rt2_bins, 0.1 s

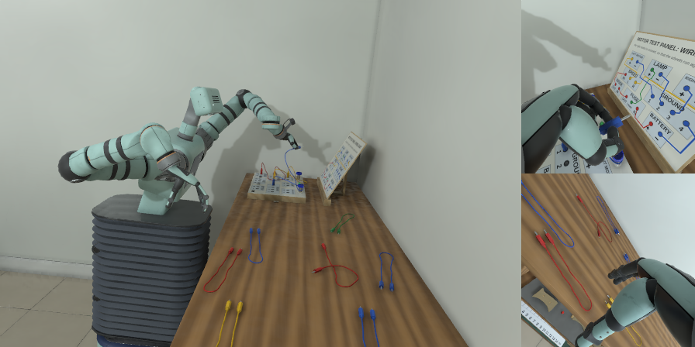R 244 -552 191, -1 -15 -99, 100 -1 -1, 81, tips 13 -10 103, 18 89 104, 3 90 105. L 575 221 244, 67 -3 -74, -4 -100 0, 1, tips 15 -27 90, 16 -44 92, 5 -38 52. Base. Camera 476 -1567 543, -3 97 -23, 100 5 7

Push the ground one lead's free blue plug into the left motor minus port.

0 128 128 128 128 128 128 0 128 128 128 128 128 128 128 128 128 136 120 132 128 124 108 255 128 128 128 128 128 128 128 128 128 128 128 128
